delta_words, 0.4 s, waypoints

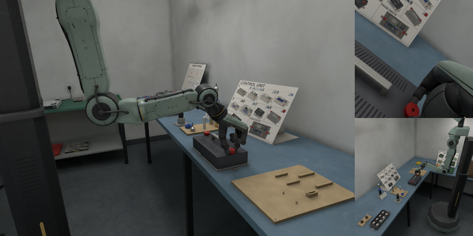R 197 378 845, -1 100 0, 94 1 35, 8, tips 13 36 148, 21 75 150, 8 52 81, -13 49 72. Base. Camera 1255, -1 27 96, 100 5 0

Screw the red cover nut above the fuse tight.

R right 1 up 1 near 2 cw 7 close 8t514530490i505471488m500501496r500501497 B500500500
